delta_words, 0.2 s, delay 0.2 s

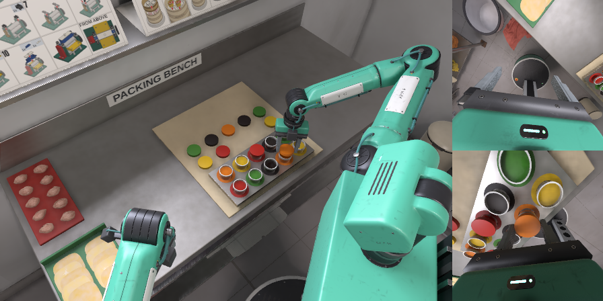R 252 999 774, -1 99 -15, 100 0 -9, 54. L -133 822 277, 0 100 0, 35 0 94, 110. Base. Camera 1083, 2 80 60, 100 -3 0

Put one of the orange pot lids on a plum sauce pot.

R down 3 close 9 L right 0 B500500500
